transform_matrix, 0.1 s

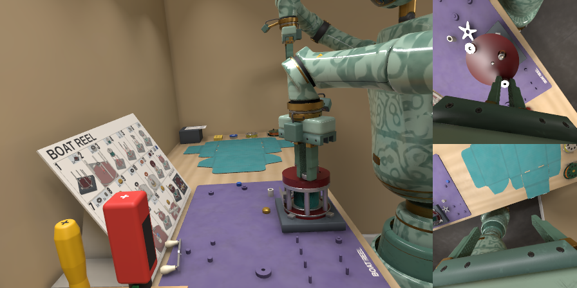R 391 -238 371, 0 0 -100, 0 -100 0, 110. L 390 313 137, 0 -1 -100, -67 74 0, 16. Base. Camera 446 907 358, 21 -95 -24, -98 -19 -10
right matrix: 1.000 0.000 -0.001 0.391 0.000 -1.000 0.001 -0.238 -0.001 -0.001 -1.000 0.371; gripper: 0.110
left matrix: -0.743 -0.669 -0.001 0.390 -0.669 0.743 -0.005 0.313 0.004 -0.004 -1.000 0.137; gripper: 0.016
base: 0.000 0.000 0.000

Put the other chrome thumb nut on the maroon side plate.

right matrix: 1.000 0.000 -0.002 0.391 0.000 -1.000 0.001 -0.238 -0.002 -0.001 -1.000 0.371
left matrix: -0.974 -0.225 -0.004 0.391 -0.225 0.974 -0.004 0.313 0.005 -0.003 -1.000 0.136; gripper: 0.008
